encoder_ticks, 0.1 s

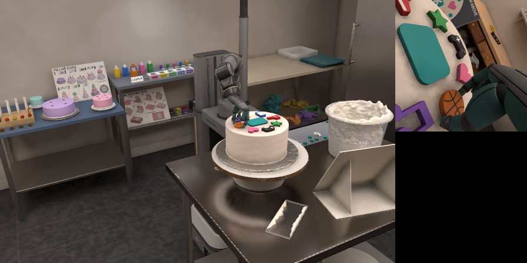R joints 19 37 -24 54 41 63 -65, 583 -253 277, 5 -19 -98, 96 28 0, 26, tips 13 13 105, 12 64 106, 6 37 54. Torso joints 593. Base. Camera 1787 -978 895, -83 37 -42, 43 90 -4
2266,2468,1773,2667,2516,2762,1310,26,13,13,105,12,64,106,6,37,54,593,0,0,2048

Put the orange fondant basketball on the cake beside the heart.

2265,2468,1773,2668,2516,2762,1310,11,14,17,105,12,59,105,6,37,56,593,0,0,2048
